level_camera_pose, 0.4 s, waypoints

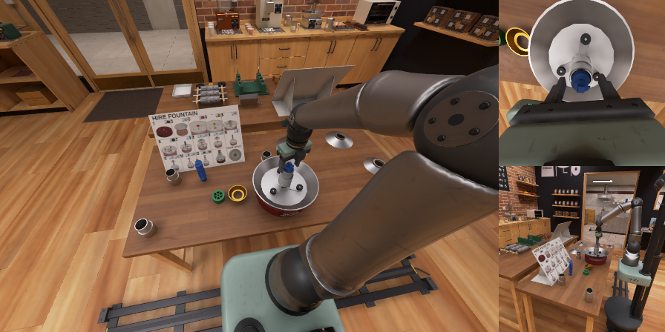R 156 504 413, 0 100 0, 91 -1 41, 62. Base. Camera 709, 0 77 63, 100 0 0
R539626353500600500591499541062 B500500500

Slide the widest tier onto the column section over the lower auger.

R538615354500600500591500541062
